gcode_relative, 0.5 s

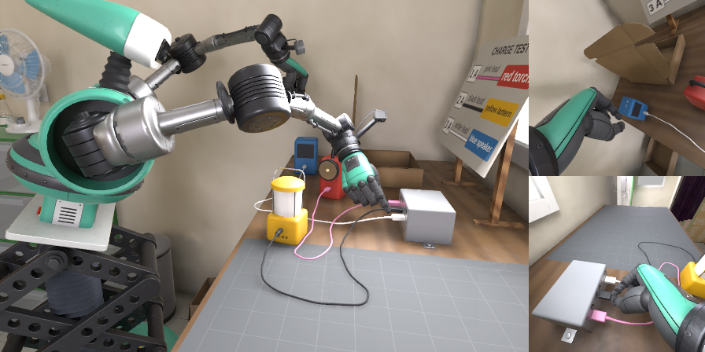R 672 -287 52, 48 -34 -81, -60 -80 -2, 0, tips 12 42 124, 16 55 126, 7 45 63, -10 42 56, -22 42 51. L 600 84 252, -3 20 -98, -93 -36 -4, 0, tips 15 -38 124, 17 -57 125, 6 -43 74, -10 -40 66, -22 -39 59. Base. Camera 181 -909 351, 30 91 -29, 95 -32 -1

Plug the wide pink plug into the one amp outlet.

T1 G91 G1 X-7.4 Y-1.2 Z11.6 A0.0 B0.0 C0.4 S6.7
T1 M100 (thumb) -1.9 -30.0 9.0
T1 M100 (index) -5.2 29.0 8.6
T1 M100 (middle) -1.0 -2.7 8.5
T1 M100 (ring) 0.2 -1.6 7.5
T1 M100 (little) 0.7 -1.2 6.7
T2 G91 G1 X0.0 Y0.0 Z0.0 A0.0 B0.0 C0.0 S0.3
